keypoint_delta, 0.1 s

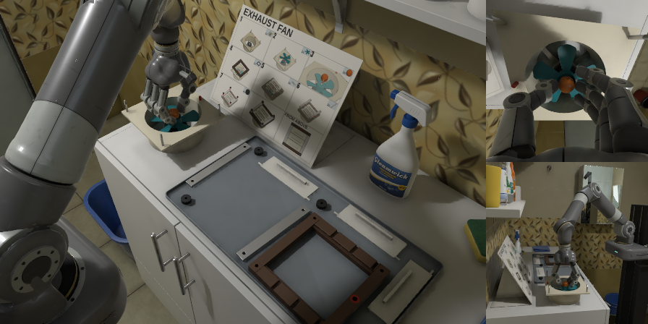R -205 719 920, -5 100 -5, -74 -7 -67, 29, tips 0 -28 176, 30 24 178, 0 25 178, -30 26 178. Camera 809, -1 71 70, 100 2 0

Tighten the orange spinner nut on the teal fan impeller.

R501500499489499486507501518t500503500i500497500m500497500r500496500
